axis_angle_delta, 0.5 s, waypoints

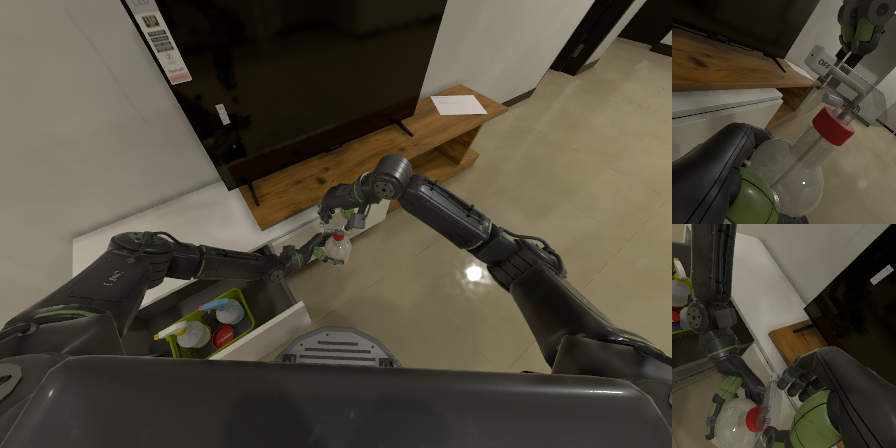R 436 11 646, 0 -1 -100, 43 90 -1, 43, tips 15 18 124, 21 75 125, 4 76 125, -13 76 122, -27 78 109. L 438 -3 489, -6 -94 -34, -100 6 1, 65, tips 13 -7 124, 21 -88 125, 4 -87 125, -12 -88 122, -27 -86 110. Base. Camera 93 3 1138, 57 2 -82, 4 -100 0

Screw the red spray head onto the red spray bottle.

right position: -0.1 -0.2 0.0; rotation: 0.01 0.00 1.00 60.3; gripper: 4.3; thumb: 0.0 0.0 0.0; index: 0.0 0.0 0.0; middle: 0.0 0.0 0.0; ring: 0.0 0.0 0.0; little: 0.0 0.0 0.0
left position: 0.1 -0.1 0.1; rotation: -0.17 -0.52 0.84 0.2; gripper: 5.1; thumb: 0.3 -2.6 -0.3; index: 0.0 1.2 0.0; middle: 0.0 1.0 -0.1; ring: 0.0 0.3 0.0; little: 0.0 0.0 0.0
base: 0.0 0.0 0.0
